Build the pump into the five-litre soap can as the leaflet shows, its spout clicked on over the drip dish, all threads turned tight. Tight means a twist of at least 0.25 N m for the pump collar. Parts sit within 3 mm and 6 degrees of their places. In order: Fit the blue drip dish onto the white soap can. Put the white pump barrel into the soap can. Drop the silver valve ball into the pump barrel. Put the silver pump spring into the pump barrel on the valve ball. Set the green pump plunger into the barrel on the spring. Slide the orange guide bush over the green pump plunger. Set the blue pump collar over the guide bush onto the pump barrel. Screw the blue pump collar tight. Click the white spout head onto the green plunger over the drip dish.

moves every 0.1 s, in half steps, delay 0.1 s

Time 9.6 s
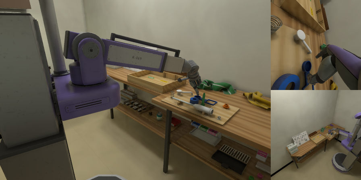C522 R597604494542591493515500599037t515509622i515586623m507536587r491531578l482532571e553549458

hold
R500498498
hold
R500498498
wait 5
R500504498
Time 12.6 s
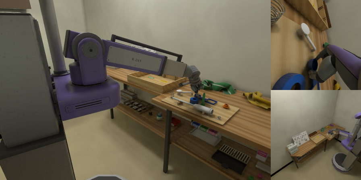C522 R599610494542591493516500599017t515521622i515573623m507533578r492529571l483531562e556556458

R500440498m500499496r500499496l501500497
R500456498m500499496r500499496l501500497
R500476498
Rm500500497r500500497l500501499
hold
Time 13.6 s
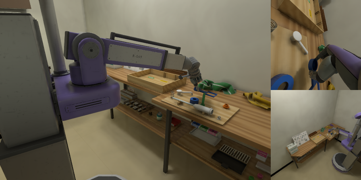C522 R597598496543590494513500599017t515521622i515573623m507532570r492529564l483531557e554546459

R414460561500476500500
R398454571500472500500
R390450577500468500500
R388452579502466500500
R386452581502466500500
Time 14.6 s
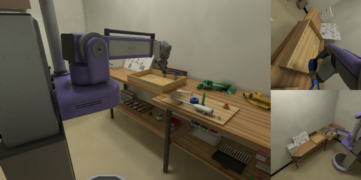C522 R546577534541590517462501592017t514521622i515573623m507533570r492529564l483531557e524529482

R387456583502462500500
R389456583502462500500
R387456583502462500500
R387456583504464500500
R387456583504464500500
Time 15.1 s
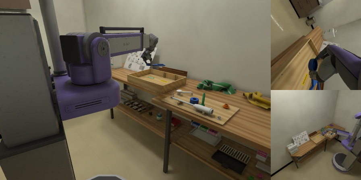C522 R518567556535589529435501576017t514521622i515573623m507533570r492529564l483531557e510520499

R389454583502464500500
R398458577502466500500
R406462571502468500500
R426472552502476500500
R448478538502482500500
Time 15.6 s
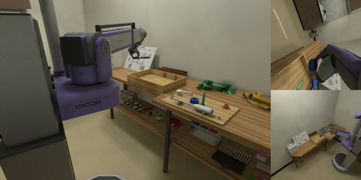C522 R493557576526588539416501554017t514521622i515573623m507533570r492529564l483531557e496512518

R472486520
R488492508
hold
R500498498
hold
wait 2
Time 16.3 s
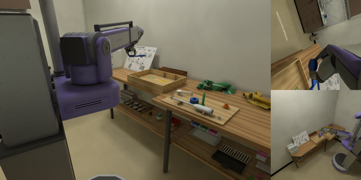C522 R487555580524588541413501550017t514521622i515573623m507533570r492529564l483531557e492510524

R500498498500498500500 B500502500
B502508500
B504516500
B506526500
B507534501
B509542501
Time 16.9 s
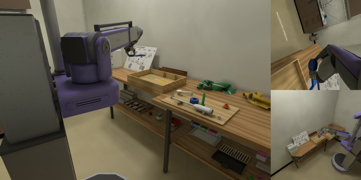C522 R485555586524588541413501549017t514521622i515573623m507533570r492529564l483531557e491510531

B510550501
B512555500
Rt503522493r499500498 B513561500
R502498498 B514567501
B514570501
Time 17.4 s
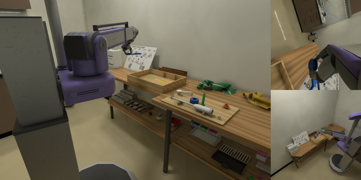C522 R477555611524588541413501549017t514521622i515573623m507533570r492529564l483531557e483510556

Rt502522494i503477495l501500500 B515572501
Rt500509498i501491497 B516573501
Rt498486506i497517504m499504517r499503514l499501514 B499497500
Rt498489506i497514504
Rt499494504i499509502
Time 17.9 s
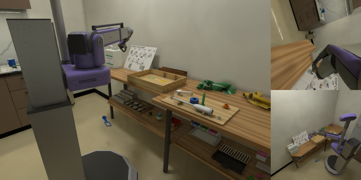C522 R467557648524589539413502549000t516540618i517555620m507533574r492529567l483531559e474510588

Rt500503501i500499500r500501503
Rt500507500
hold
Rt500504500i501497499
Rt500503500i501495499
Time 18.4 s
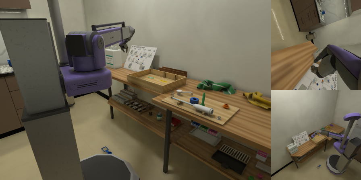C522 R471554629524588541413501549000t515537622i516563622m506536586r491532579l482532570e477510575

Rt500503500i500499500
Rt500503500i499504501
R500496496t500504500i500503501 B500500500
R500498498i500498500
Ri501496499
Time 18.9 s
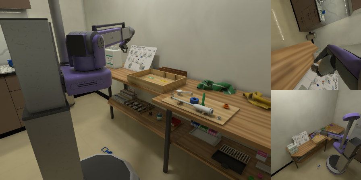C522 R471555632524588541413501549000t515540622i516563622m506537587r491532579l482532570e477510576

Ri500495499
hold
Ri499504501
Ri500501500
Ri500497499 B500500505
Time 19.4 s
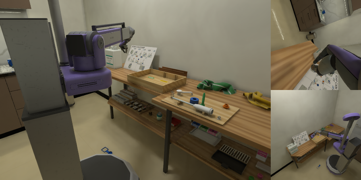C522 R471555631524588541413501549000t516541623i516559622m506537587r491532579l482532570e477510576

Ri500497499 B500500518
Rt499501499i499504501 B500500535
Ri499507501 B500500550
Ri499505501 B500500561
Ri500501500 B500500568
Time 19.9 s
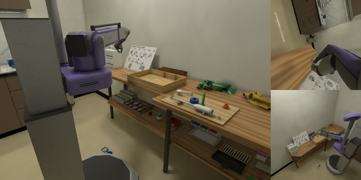C522 R455555635520588543409501541000t515540622i516562622m506537587r491532579l482532570e465510580

Rt500501499i500501500 B500500572
Ri500499500 B500500573
Rt499500500i500501501 B500500567
Rt500499500 B500500557
Ri500498500 B500500543
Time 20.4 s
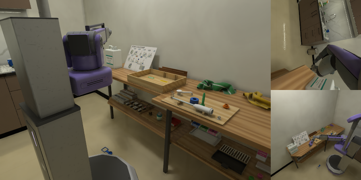C522 R408555637509588547401501517000t515540622i516564622m506537587r491532579l482532570e431510587

Ri500495499 B500500528
hold
Ri501496499
Rt500499500i500498500
Ri500504501
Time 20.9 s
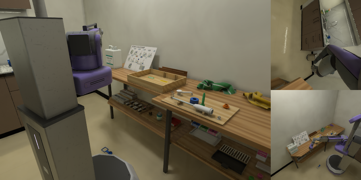C522 R391555635505588547400501509000t515539622i516559622m506537587r491532579l482532570e419510587

Ri499504501
Ri499500500
Ri501496499
hold
Ri501497499
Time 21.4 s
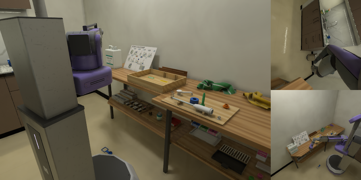C522 R391555635505588547400501509000t515538622i516559622m506537587r491532579l482532570e419510587

Ri499505501
Ri499507501
Ri499506501
hold
Ri499502501
hold
Ri500499500
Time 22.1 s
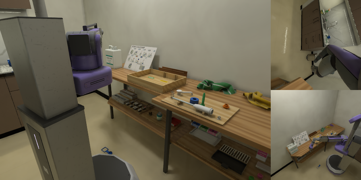C522 R391555635505588547400501509000t515538622i515565623m506537587r491532579l482532570e419510587

Ri501497500
Ri501496499
Ri501496499
Rt500499500i500499500
Ri499504501
Ri499503501
R500500496498502500500t500491500i499504500
R500504494494506502500t500488500i499506500
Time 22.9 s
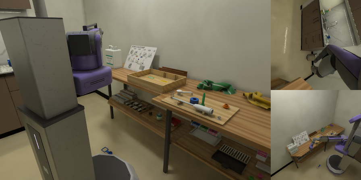C522 R391555635505588547400501509000t515537622i516564622m506537587r491532579l482532570e419510587

R500514488486512506500t500486500i500509500
R500526480476520512500t500488500i500511500
R498538472466530516500t500488500i500511500
R496548464456540518500t500488500i500511500
R496554460448548520500t500490500i500510499
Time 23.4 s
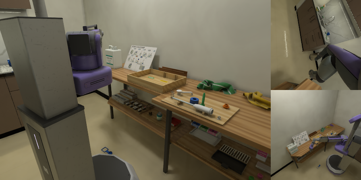C522 R391561631504594533403496522022t515519622i515576623m506537587r491532579l482532570e419514587

R496556458446550520500
R496554458446552520500t500497500
R494552458446554518500
R494550458444556516500
R494548460444554514500
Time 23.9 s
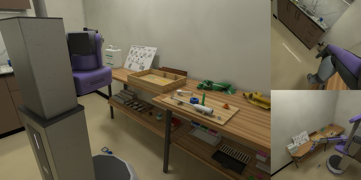C522 R389575620491599488422500562037t515510622i515586623m506537587r491532579l482532570e420524586

R496546462446554514500
R496544464446556512500
R496544464446558508500
R496544466446558506500
R496544468446556506500
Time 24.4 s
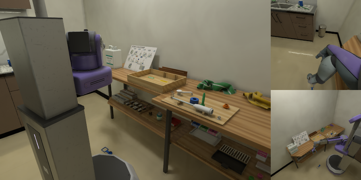C522 R386586609465582455457529586037t515509622i515586623m506537587r491532579l482532570e421535584

R498544470448556504500
R500544470446558502500
R500544470446560500500
R502542470448558498500
R502544470448558496500
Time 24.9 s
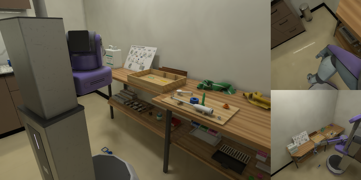C522 R384597602437557447497567575037t515509622i515586623m506537587r491532579l482532570e421546581

R504546470448558494500
R506548470448558492500
R508546470450558490500
R510548468448558488500
R512548466448558488500
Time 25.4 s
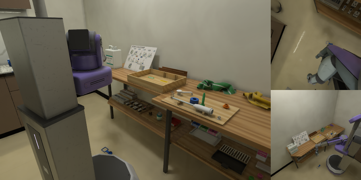C522 R384608595415539464528591531037t515509622i515586623m506537587r491532579l482532570e422556577

R514548466448558486500
R514548464450556484500
R516550464450556480500
R518550460450556478500
R520548458450556478500
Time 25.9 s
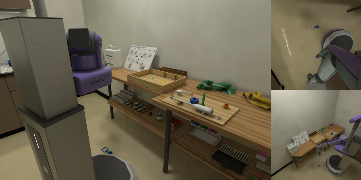C522 R387621587408539491540587473037t515509622i515586623m506537587r491532579l482532570e423566573

R520548454450556476500
R520546452450556474500
R522546448450554472500
R524544446450554472500
R522540446452552472500
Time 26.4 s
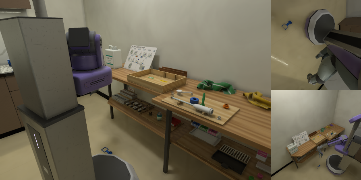C522 R392634577420558513529557423037t515509622i515586623m506537587r491532579l482532570e424575567

R520536448456548472500
R518530456464540474500
R514522466472530480500
R510512478482518488500
R506504490490508494500
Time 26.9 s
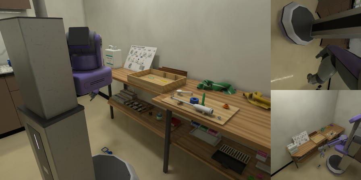C522 R397643565440579516503522403037t515509622i515586623m506537587r491532579l482532570e424582562

R502502496
R500500498
R500498498500500500500
hold
hold
hold
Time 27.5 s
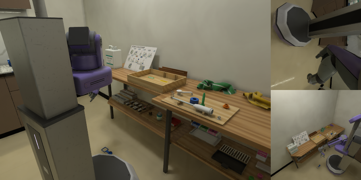C522 R398644564443581515500518402037t515509622i515586623m506537587r491532579l482532570e424583562

R502504500
R502510500e502512502
R500520498e500522500
R500530498e498532498
R500538498e498538502
R502548500e500548502
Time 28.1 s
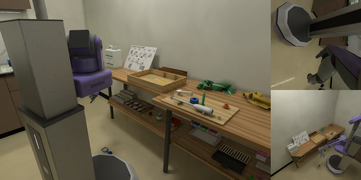C522 R398648564443581515500518402037t515509622i515586623m506537587r491532579l482532570e424587562

R502552500e500552502
R502540500e500542502
R500540498e498542500
R500544498e498546500
R500550498e500552500
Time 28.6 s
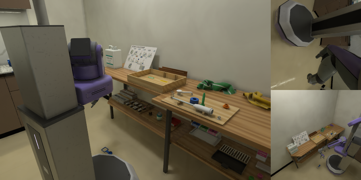C522 R398660564443581515500518402037t515509622i515586623m506537587r491532579l482532570e424598563

R502548498e500550500
R502546500e500548500
R500540500e498542502
R500540500e498542502
R500544498e500548500
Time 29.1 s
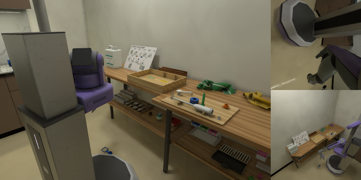C522 R398672564443581515500518402037t515509622i515586623m506537587r491532579l482532570e424610563

R502548498e500548500
R502542498e500544500
R500542500e500544500
R500538500e498540502
R500540500e498542502
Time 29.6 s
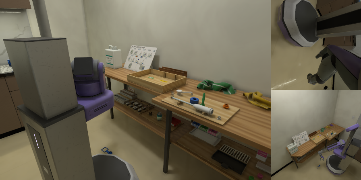C522 R398683564443581515500518402037t515509622i515586623m506537587r491532579l482532570e424622562

R502544498e500546500
R502548498e500548500
R500542500e500544502
R500540500e498542502
R500546500e500548500
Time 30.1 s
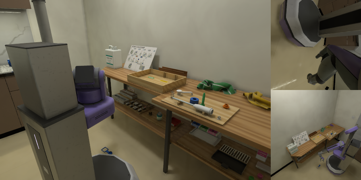C522 R398694564443581515500518402037t515509622i515586623m506537587r491532579l482532570e424633562

R502540498e500542500
R500542498e500544500
R500542500e498546500
R500542500e498544502
R502534500e502538500
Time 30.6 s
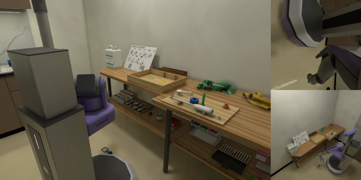C522 R398705564443581515500518402037t515509622i515586623m506537587r491532579l482532570e424644562

R502524498
R500514500
Re498508500
hold
hold
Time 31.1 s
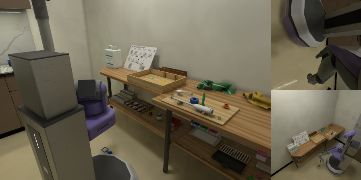C522 R398711564443581515500518402037t515509622i515586623m506537587r491532579l482532570e424649562

hold
Re500502500
R502506498e502508500
R502514498
R500524500e500526500
R500532500e498534502
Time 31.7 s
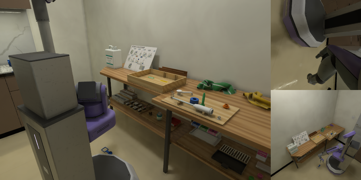C522 R398713564443581515500518402037t515509622i515586623m506537587r491532579l482532570e424651562

R500544500e500546500
R500550498e500550500
R500548500e500550500
R500544500e500546500
R502536500e500540500
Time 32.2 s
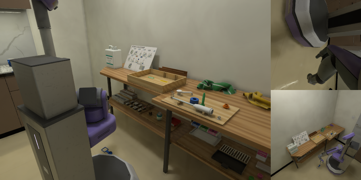C522 R398724564443581515500518402037t515509622i515586623m506537587r491532579l482532570e424662562

R502542498e500544500
R500544498e500546500
R500550500e500552500
R500544500e498546502
R500550500e502550502
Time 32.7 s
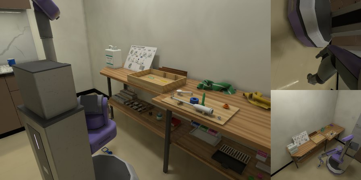C522 R398735564443581515500518402037t515509622i515586623m506537587r491532579l482532570e424673562

R500546498e500548500
R500548500e500550500
R500542500e500544500
R500536500e500538502
R502540498e500542500
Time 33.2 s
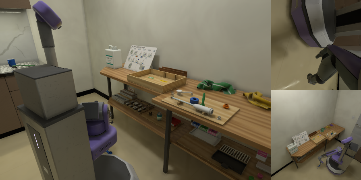C522 R398747564443581515500518402037t515509622i515586623m506537587r491532579l482532570e424685563

R502546500e500548500
R500548500e500550500
R500542500e500544500
R500538498e500540500
R500542500e500544500
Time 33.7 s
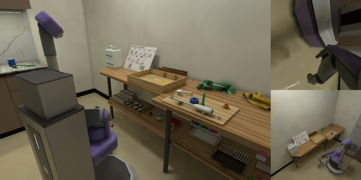C522 R398758564443581515500518402037t515509622i515586623m506537587r491532579l482532570e424695563

R500546500e500548500
R500542500e500544500
R500538500e500540500
R500536500e500538500
R500534500e500536500
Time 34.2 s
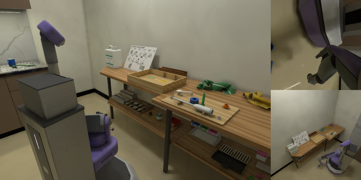C522 R398768564443581515500518402037t515509622i515586623m506537587r491532579l482532570e424706563

R500530500e500534500
R500530500e500534500
R502530500e500534500
R502522498
R500512498
